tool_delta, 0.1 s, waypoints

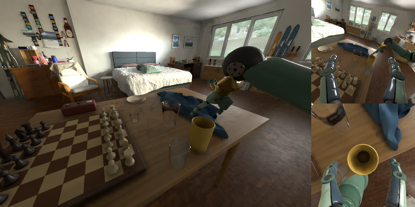R 169 176 298, -4 91 41, 99 0 10, 83, tips 0 -50 96, 0 49 97. L -190 -9 122, 67 7 74, 74 -18 -65, 83, tips 0 50 96, 0 -49 97. Camera 1071, 0 43 90, 100 0 0

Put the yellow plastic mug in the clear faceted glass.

R499500502500501500500 L500500500500500500500
